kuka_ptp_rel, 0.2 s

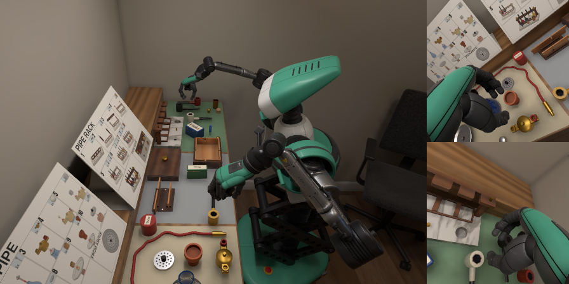R joints 117 89 -81 110 74 -79 40, 527 -442 157, 1 1 -100, 95 -32 1, 27, tips 15 27 123, 23 69 124, 6 68 124, -10 41 65, -22 39 59. L joints 110 101 -46 128 102 -95 30, 373 360 263, 0 0 -100, -100 -1 0, 31, tips 15 -24 124, 23 -70 125, 6 -70 125, -10 -41 66, -21 -39 59. Torso joints 131. Base. Camera 452 928 867, -4 -81 -59, -100 2 5

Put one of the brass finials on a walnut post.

R: PTP_REL {A1 -1.33, A2 7.48, A3 0.09, A4 3.73, A5 -0.81, A6 0.84, A7 0.95}
R: GRIP(34.6)
R: SET_thumb({thumb_x -1.2, thumb_y -14.9, thumb_z 3.1})
R: SET_index({index_x 1.0, index_y 7.4, index_z 2.8})
R: SET_middle({middle_x 0.0, middle_y 7.8, middle_z 2.1})
R: SET_ring({ring_x 0.0, ring_y -0.3, ring_z 2.8})
R: SET_little({little_x 0.3, little_y 0.0, little_z 3.1})
